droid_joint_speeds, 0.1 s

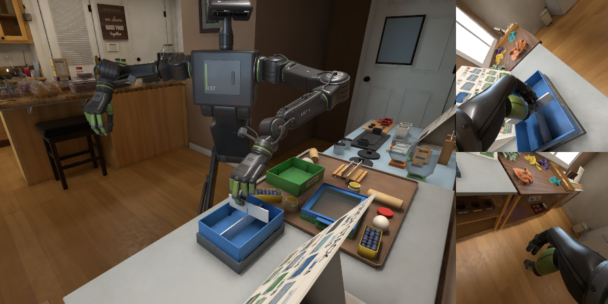R joints 57 79 -51 120 67 -73 40, 442 -346 219, -7 0 -100, 100 1 -7, 17, tips 15 31 125, 24 63 125, 6 63 125, -10 41 66, -21 39 60. L joints 84 46 -103 89 66 -32 24, 592 184 103, 11 0 -99, -84 53 -10, 0, tips 15 -41 124, 23 -54 125, 6 -53 125, -10 -43 56, -22 -42 51. Torso joints 450. Base. Camera 1181 282 512, -89 -21 -40, -23 97 0

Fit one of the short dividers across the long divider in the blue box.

[0.00, 0.00, 0.00, 0.00, 0.00, 0.00, 0.00, 0.82, 0.000, 0.000, 0.000, 0.000, 0.000, 0.000, 0.000, 0.000, 0.000, 0.000, 0.000, 0.000, 0.000, 0.000, 0.000, 0.00, 0.00, 0.00, -0.04, 0.13, 0.01, -0.10, 1.00, 0.000, 0.000, 0.000, 0.000, 0.000, 0.000, 0.000, 0.000, 0.000, 0.000, 0.000, 0.000, 0.000, 0.000, 0.000, 0.000, 0.000, 0.000, 0.00]
